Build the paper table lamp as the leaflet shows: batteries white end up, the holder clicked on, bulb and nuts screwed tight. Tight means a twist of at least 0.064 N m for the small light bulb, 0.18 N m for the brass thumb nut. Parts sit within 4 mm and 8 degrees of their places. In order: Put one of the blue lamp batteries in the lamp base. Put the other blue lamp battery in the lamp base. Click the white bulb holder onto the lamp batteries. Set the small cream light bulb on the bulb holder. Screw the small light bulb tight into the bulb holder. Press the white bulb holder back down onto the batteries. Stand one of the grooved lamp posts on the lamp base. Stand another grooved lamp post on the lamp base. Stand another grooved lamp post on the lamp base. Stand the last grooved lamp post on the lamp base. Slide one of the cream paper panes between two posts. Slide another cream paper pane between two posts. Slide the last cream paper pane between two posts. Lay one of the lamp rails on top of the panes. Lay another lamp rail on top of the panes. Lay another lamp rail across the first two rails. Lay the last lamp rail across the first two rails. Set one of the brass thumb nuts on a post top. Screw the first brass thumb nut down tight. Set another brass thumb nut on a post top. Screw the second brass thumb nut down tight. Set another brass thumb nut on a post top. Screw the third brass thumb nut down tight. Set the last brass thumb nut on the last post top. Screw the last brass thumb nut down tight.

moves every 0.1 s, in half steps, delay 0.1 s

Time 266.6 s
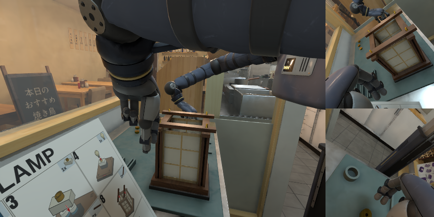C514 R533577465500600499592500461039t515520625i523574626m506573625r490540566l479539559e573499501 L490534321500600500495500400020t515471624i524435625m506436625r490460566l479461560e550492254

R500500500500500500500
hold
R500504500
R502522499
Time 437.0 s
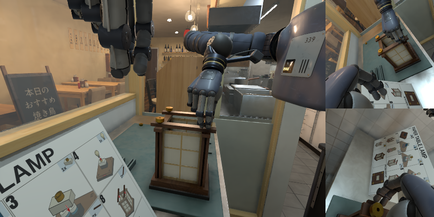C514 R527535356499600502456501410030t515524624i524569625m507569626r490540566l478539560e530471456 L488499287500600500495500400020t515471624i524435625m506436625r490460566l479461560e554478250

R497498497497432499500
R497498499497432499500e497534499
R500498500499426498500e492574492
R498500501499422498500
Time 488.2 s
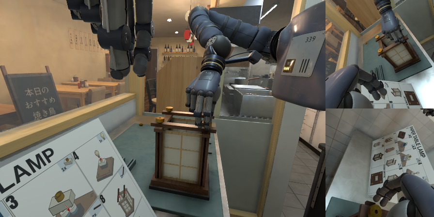C514 R526535356500600500448499415030t515524624i524569626m506569625r490540566l478539559e533450449 L488499286500600500495500400020t515471624i524435625m506436625r490460566l479461560e554479250

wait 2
R503500501t500504500i500494500m500495500
R505502502
Rt500504500i500494500m500495500
Rt500504500i500494500m500495500
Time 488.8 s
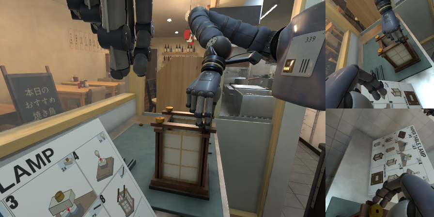C514 R526535356500600500448500415024t515527624i524565626m506565625r490540566l478539559e533450449 L488499286500600500495500400020t515471624i524435625m506436625r490460566l479461560e554479250

Rt500499500i500494500m500499500
R501500502502500499500t500501500i499498499m500498499
R501500502t501511497i498495498m500494497r500500498l500500499
Rt502521494i498490496m500489496r500500497l501500497
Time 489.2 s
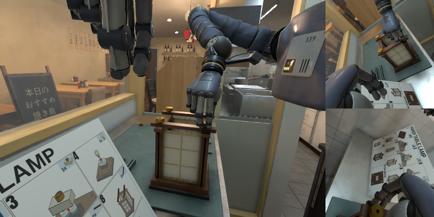C514 R526535356500600500448500415021t515526624i524561626m506565626r490540566l478539559e533450449 L488499286500600500495500400020t515471624i524435625m506436625r490460566l479461560e554479250

Rt503527491i498487495m499486494r500500497
R501500502500502500500t502525491r500500497l501501497
R500500500500512500500t502525491i497486495r500500497
R500500500500520500500t502522493i498488496m500489496r500500497l500500498e497504493
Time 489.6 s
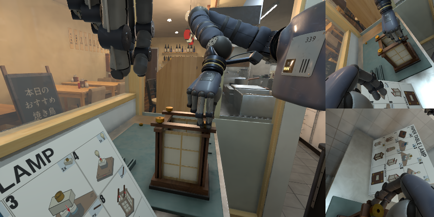C514 R526535356500600500447500415016t515530624i524560625m506562625r490540563l479540556e533450449 L488499286500600500495500400020t515471624i524435625m506436625r490460566l479461560e554479250

R500500500500524500500t502517495i498490497m500491497r500500497l500500498
R499500503500526500500l500500498
R499500503500526500500t504518494r500501497l500501498
R499502503500526500500t505519494m500490496l500501498
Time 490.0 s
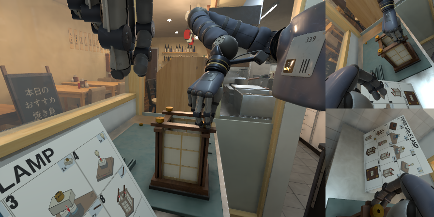C514 R526535356500600500433500425017t513530624i524560625m506563626r490540559l479540553e532451447 L488499286500600500495500400020t515471624i524435625m506436625r490460566l479461560e554479250

R501502502500526500500t506522493i497488496m500489495
R499502503500526500500t507524491i497487495m499487494r499501499l500501499
R499502503500526500500t509525491e497496479
R499502503502524499500r500501499
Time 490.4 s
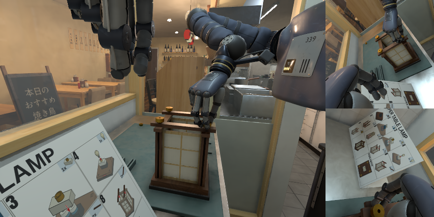C514 R526535356500600500420500440016t510530624i524559625m506563625r490541557l478541552e531453444 L488499286500600500495500400020t515471624i524435625m506436625r490460566l479461560e554479250

R499500503502516499500t512525491r500501499
hold
hold
Rt514525491i497488495r500501499
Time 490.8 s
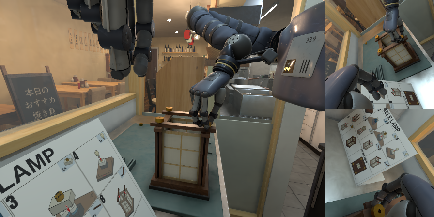C514 R526535356500600500414500449015t509531623i524558625m505563625r490542556l478542551e531452440 L488499286500600500495500400020t515471624i524435625m506436625r490460566l479461560e554479250

Rt511519494i497491497m500490496
Rt504506499i499497499m500496499r499500500
Rt500499500i500501500m500501500r500499500
Rt500498500i500502500m500502500
Rt501497500i500503500m500503500
Rt501496500i500504500m500504500
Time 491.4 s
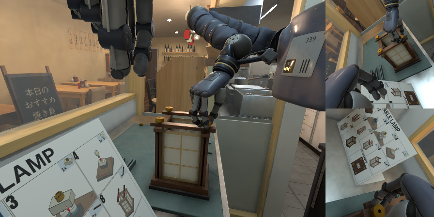C514 R526535356500600500414500449018t508529623i525560625m505565625r490542556l478542551e531452440 L488499286500600500495500400020t515471624i524435625m506436625r490460566l479461560e554479250

R499502503t503491501i499513500m500510500r500498503l501498502
Rt505493501i499514499m501507500r500499506l500499503
Ri499508499m501506500r500499505l500498506
Rt503499500i499501500
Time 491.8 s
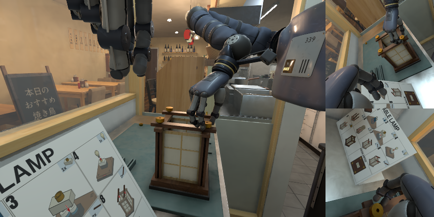C514 R526536357500600500414500450036t511521624i524572625m506572625r490540559l478540553e531452440 L488499286500600500495500400020t515471624i524435625m506436625r490460566l479461560e554479250

Rt502500500r500500502l500500503
Rm501502501r500500502l501500502
R499496503r500500502
R496474511r500500502
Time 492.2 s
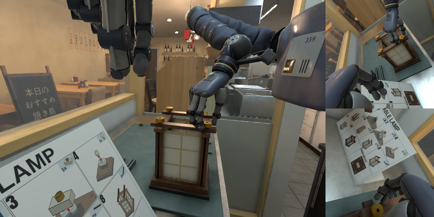C514 R526535356500600500414500450038t515521624i523573625m507574625r490540563l479539558e531452440 L488499286500600500495500400020t515471624i524435625m506436625r490460566l479461560e554479250

R489454525500504500500m500499500r500500502l500500501
R477462556500512500500r500500502
R464482586500516500500e528488582
R457496600500518500500m499499500e534496590
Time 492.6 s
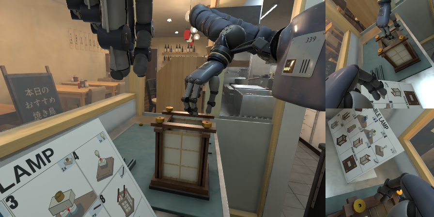C514 R522528365500600500411500455038t515521624i523573625m507574626r490540566l479539559e534448448 L488499286500600500495500400020t515471624i524435625m506436625r490460566l479461560e554479250

R454500604500518500500e538502590
R458500602500518500500e543504586
R457500600500520500500
R456502598502520499500
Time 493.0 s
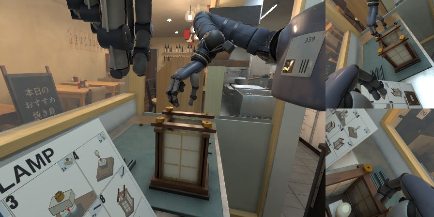C514 R512528388500600500405500468038t515521624i523573625m506574626r490540566l479539559e543448469 L488499286500600500495500400020t515471624i524435625m506436625r490460566l479461560e554479250

R456504598502518499500
R455508601500518500500e549514561
R457514600501518502500
R456518598501518502500e541536552
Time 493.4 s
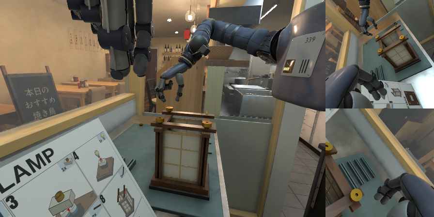C514 R503530410500600499402500482038t515521624i523573625m506574626r490540566l479539559e553452484 L488499286500600500495500400020t515471624i524435625m506436625r490460566l479461560e554479250

R458522598500520500500e536548547
R458528598500520500500
R457532596500518500500e533540534
R458538593502516499500e525542526
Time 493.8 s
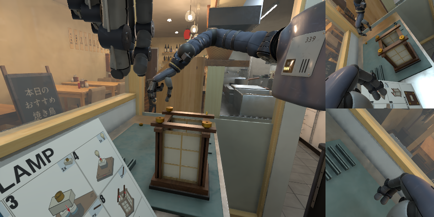C514 R493535432500600499400500496038t515521624i523573625m506574626r490540566l479539559e562460495 L488499286500600500495500400020t515471624i524435625m506436625r490460566l479461560e554479250

R460542592503516501500
R461546590501518502500
R463550589501518502500
R462554587500516500500
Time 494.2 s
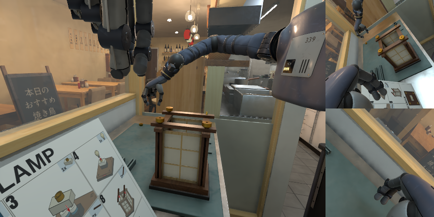C514 R484545452500600500400500509038t515521624i523573625m506574626r490540566l479539559e566468500 L488499286500600500495500400020t515471624i524435625m506436625r490460566l479461560e554479250

R461556585500516500500
R463556584501516502500
R463556584501516502500
R463558584501516502500
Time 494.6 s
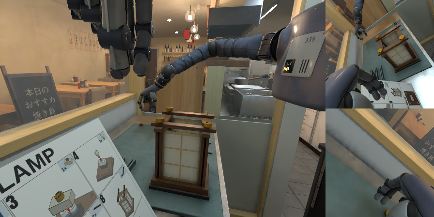C514 R476558472501600500402501521038t515521624i523573625m506574626r490540566l479539559e566474500 L488499286500600500495500400020t515471624i524435625m506436625r490460566l479461560e554479250

R463558584501516502500
R462556582500516500500
R464554582500516500500
R469546568501514502500
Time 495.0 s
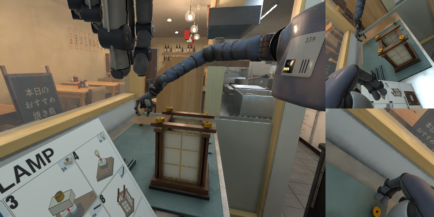C514 R468571491501600500406501533038t515521624i523573625m506574626r490540566l479539559e560481497 L488499286500600500495500400020t515471624i524435625m506436625r490460566l479461560e554479250

R476534550501510502500
R485516526501506502500
hold
R499498498
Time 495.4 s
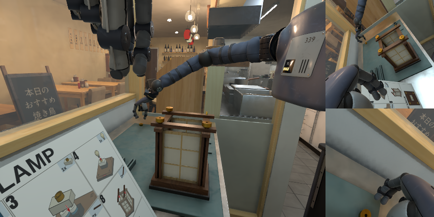C514 R463577500500600500408500539038t515521624i523573625m506574626r490540566l479539559e556488492 L488499286500600500495500400020t515471624i524435625m506436625r490460566l479461560e554479250

hold
R500500500
hold
R500512500
R502534499
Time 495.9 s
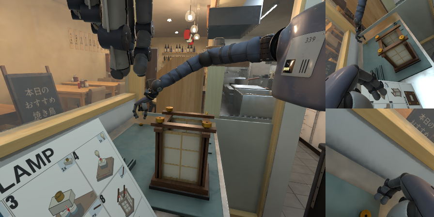C514 R463577500500600500408500539038t515521624i523573625m506574626r490540566l479539559e555488492 L488499286500600500495500400020t515471624i524435625m506436625r490460566l479461560e554479250

R502550499500498500500
R500550500e485526481
R500536500
R500516500
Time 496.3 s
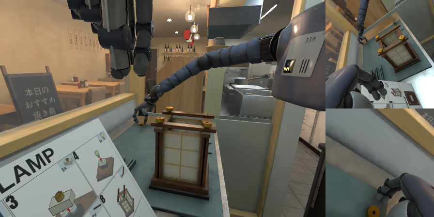C514 R464586500500600500408500538038t515521624i523573625m506574626r490540566l479539559e553493489 L488499286500600500495500400020t515471624i524435625m506436625r490460566l479461560e554479250

hold
hold
hold
hold
hold
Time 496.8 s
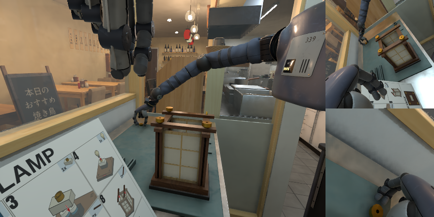C514 R464588500500600500408500538038t515520624i523573625m506573626r490540566l479539559e552494488 L488499286500600500495500400020t515471624i524435625m506436625r490460566l479461560e554479250

hold
Rm501500499
hold
hold
hold
Rm499500501
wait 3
Rt501503500i500497500m500496500
Rt500505500i500495500m500495500
Rm500494500
Rt500505500i500495500m500494500
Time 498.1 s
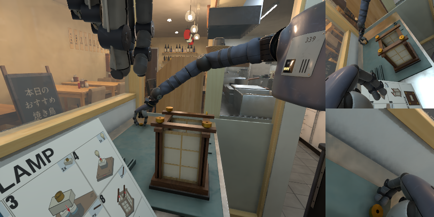C514 R464588500500600500408500538033t515523624i523571625m506571626r490540566l479539559e552494488 L488499286500600500495500400020t515471624i524435625m506436625r490460566l479461560e554479250

Rt500505500i500495500m500494500
Rt500505500i500495500m500494500
Rt500506500i500495500m500494500
Rt500506500i500495500m500494500
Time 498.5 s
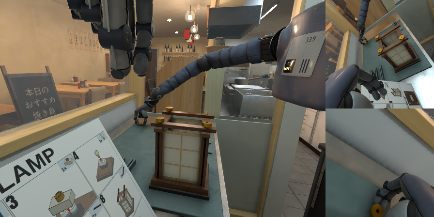C514 R464588500500600500408500538023t515526625i523564625m506563626r490540566l479539559e552494488 L488499286500600500495500400020t515471624i524435625m506436625r490460566l479461560e554479250

Rt500501499i500495500m500499499
Rt500507498i500499499m500497498
Rt501515496i499496498m500493497r500500498l500500499
Rt502522493i499493497m500490496r500500497l501500497
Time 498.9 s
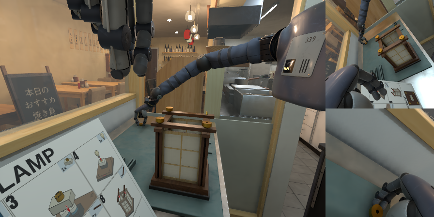C514 R464588500500600500408500538020t515526625i524561626m506562626r490540566l479539559e552494488 L488499286500600500495500400020t515471624i524435625m506436625r490460566l479461560e554479250

Rt502524492i499491497m499489495
R498490501t502522493r500500497l501501497
R500476500i498491497r500500497
R500464500m500488495l500500498
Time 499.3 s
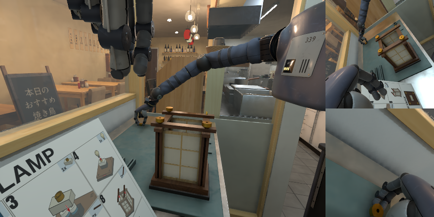C514 R464587500500600500408500538017t515529624i524561625m506561626r490540563l479540556e553494489 L488499286500600500495500400020t515471624i524435625m506436625r490460566l479461560e554479250

R500462500r500500497l500500498
R500476500
R500492500r500501497l500501498
hold
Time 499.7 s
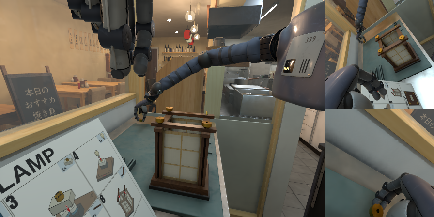C514 R464580500500600500408500538017t515529624i524561625m506561626r490540559l479540554e554490491 L488499286500600500495500400020t515471624i524435625m506436625r490460566l479461560e554479250

hold
R514488478500490500500r499501499l500501498
R528476455500478500500
R538470444500470500500
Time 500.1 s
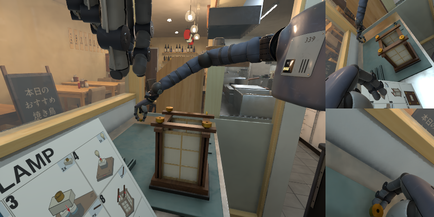C514 R465580498500600500406500535017t515529624i524561625m506561626r490541557l479541552e556489492 L488499286500600500495500400020t515471624i524435625m506436625r490460566l479461560e554479250

R542468437500466500500t501521493r500501499e537468529
R543466435498464501500e534472527
R542466433498464501500
R542468433500464500500e536490521
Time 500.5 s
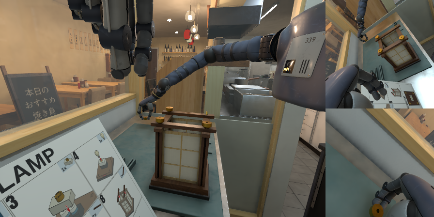C514 R473573484499600500401499511017t515529624i524561625m506561626r490542556l478542551e564482499 L488499286500600500495500400020t515471624i524435625m506436625r490460566l479461560e554479250

R542466431500464500500e532490518
R544466432499464498500e529488516
R542466433498464501500e525488513
R542468433498464501500
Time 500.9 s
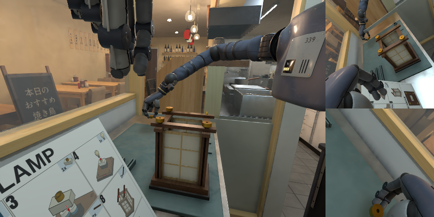C514 R483565470499600501401499484017t515529624i524561625m506561626r490542556l478542551e571480503 L488498286500600500495500400020t515471624i524435625m506436625r490460566l479461560e554479250

R542466433500464500500
R542466433499464498500
R541466434497464499500
R541468434498464501500
